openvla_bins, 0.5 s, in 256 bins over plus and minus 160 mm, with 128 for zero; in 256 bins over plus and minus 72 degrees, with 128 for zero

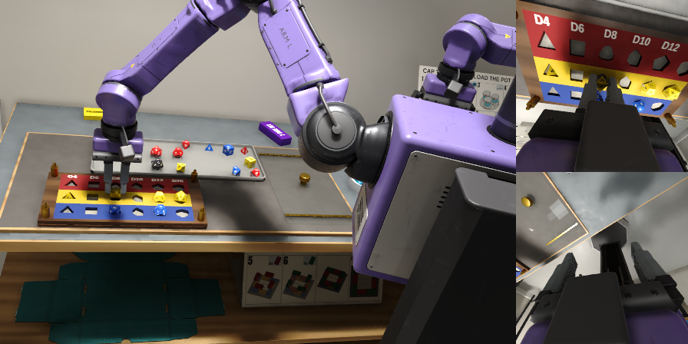R 365 -78 1074, -19 84 50, 97 24 -3, 94. L -299 29 1064, -19 84 51, 96 5 27, 20. Base. Camera 1519, 19 -84 -50

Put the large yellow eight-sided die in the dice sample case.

128 128 128 128 128 128 255 127 135 132 128 128 128 41 128 128 128
